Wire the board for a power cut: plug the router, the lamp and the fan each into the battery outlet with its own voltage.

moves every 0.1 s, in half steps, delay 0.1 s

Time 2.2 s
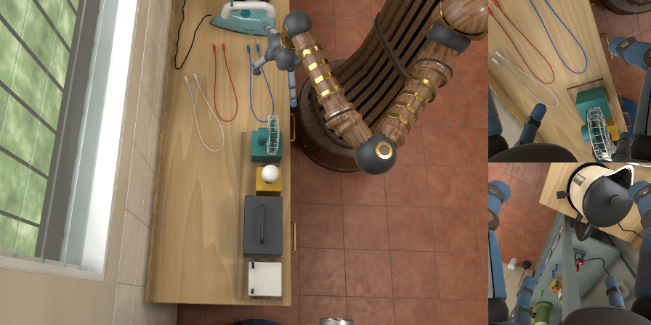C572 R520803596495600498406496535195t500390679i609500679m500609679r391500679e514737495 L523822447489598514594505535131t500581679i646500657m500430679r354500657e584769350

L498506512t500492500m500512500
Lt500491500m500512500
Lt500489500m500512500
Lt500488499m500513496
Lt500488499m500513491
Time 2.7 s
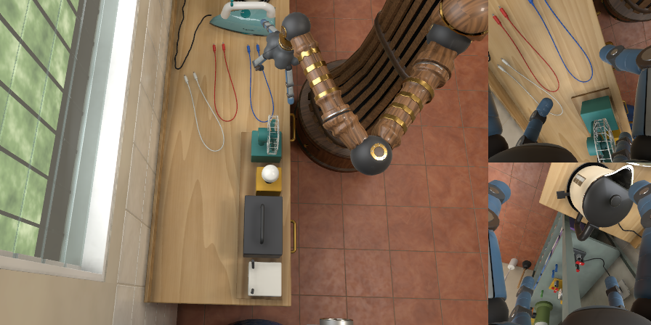C572 R521803596495600498406496535195t500390679i609500679m500609679r391500679e514737495 L522824451488598518594505534099t500566679i646500657m500448679r354500657e584773351

L504498501t500488500m500511490
Lt500489500m500511488
Lt500489496m500511492e500496500
Lt500488491m500510496
Lt500490490m500507499
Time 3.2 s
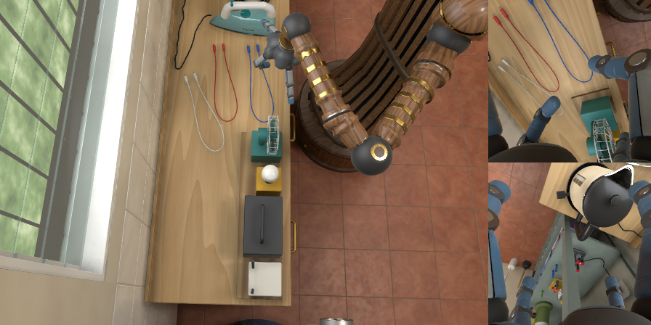C572 R520803596495600498406496535195t500390679i609500679m500609679r391500679e514737495 L523824451488598518594505534060t500547678i646500657m500468664r354500657e584773351

L502498501t500488489m500506500
Lt500489492m500506499
Lt500491496 B499499503
Lt500495499 B493493515
L504498501t500496500m500501500 B484485533
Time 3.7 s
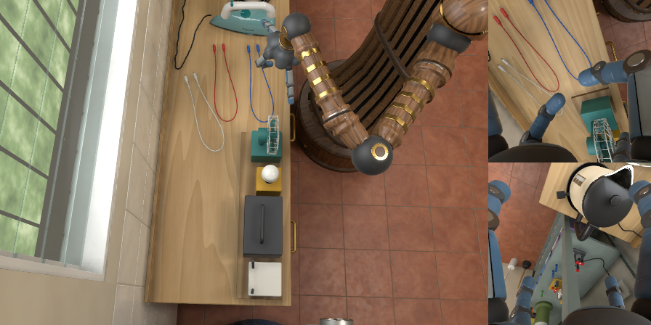C572 R520803596495600498406496535195t500390679i609500679m500609679r391500679e514737495 L523824451488598518594505535031t500528663i646500657m500478663r354500657e584773351

Lt500496500 B477478548
Lt500499500 B474474556
Lt500497498i499500501m500504497r501500501 B473474556
Lt500499500i499500500m500501500r501500500 B477477549
Lt500497498i499500501m500503498r501500501 B484484535
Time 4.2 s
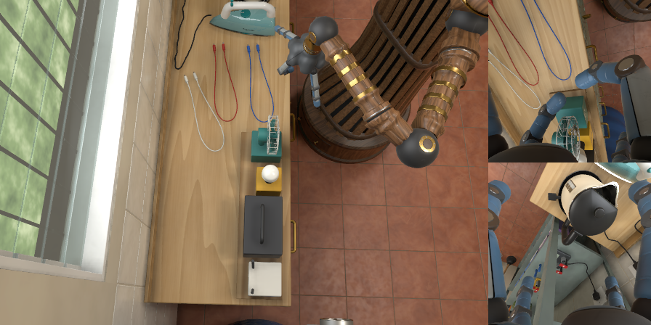C572 R514802589495600497402496518195t500390679i609500679m500609679r391500679e524737488 L542824446485598516586505550025t500524663i646500658m500479662r354500658e619772358

Lt500496498i496500504m500505497r504500504 B493493517
Lt500499501i504500496m500498501r496500496
Li503500497r497500497
hold
hold
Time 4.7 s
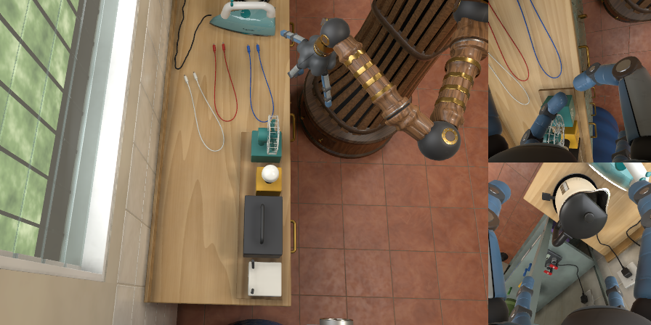C572 R510803585496600497401496511195t500390679i609500679m500609679r391500679e529737485 L547824444484598515583505556021t500521663i645500658m500481662r355500658e631773362

hold
hold
hold
hold
hold
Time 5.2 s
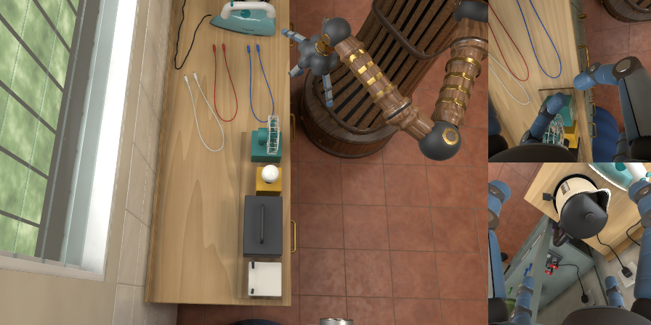C572 R511803585496600497401496511195t500390679i609500679m500609679r391500679e528737486 L548824445484598515583505556023t500521663i646500658m500479662r354500658e631773362

Li502500497r498500497
Li496500504r504500504
Li488500509r508500506
hold
Li488500509r503500502
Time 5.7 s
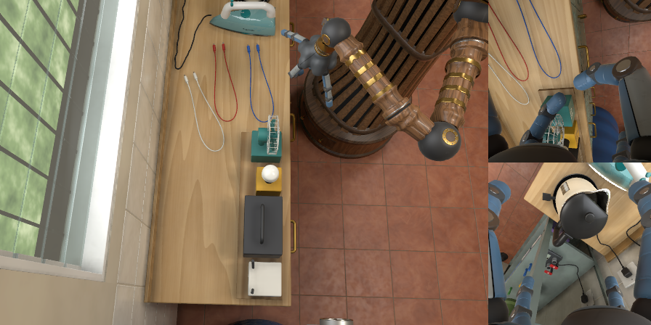C572 R511803585496600497401496511195t500390679i609500679m500609679r391500679e528737486 L547824445484598515583505556023t500521663i642500661m500479662r357500660e631773362

Li487500508r504500503
Li487500508r505500503
Li487500507r504500503
Li486500507r503500502
Li486500506r503500502
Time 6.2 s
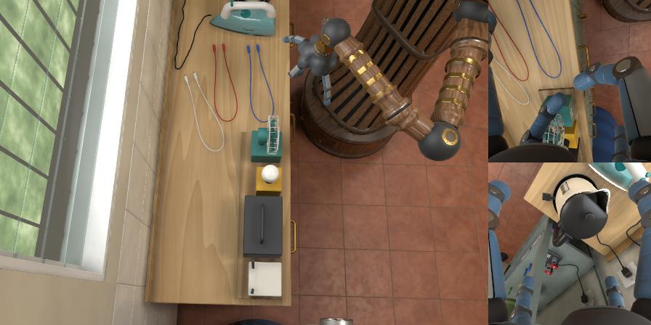C572 R510803585496600497401496511195t500390679i609500679m500609679r391500679e528737486 L547824445484598515583505556023t500521663i622500674m500479662r366500666e631773362

Li486500506r502500501
Li486500505r502500501
Li486500504r506500503
Li486500504r513500507
Li485500503r513500507
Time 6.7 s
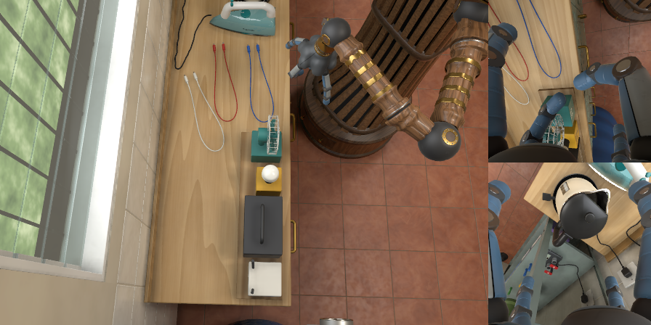C572 R510803585496600497401496511195t500390679i609500679m500609679r391500679e528737486 L547824445484598515583505556023t500521663i600500683m500479662r370500668e631773362

Li485500503r513500506
Li485500502r514500506
Li485500501r514500505
Li485500501r514500505
Li485500500r514500504
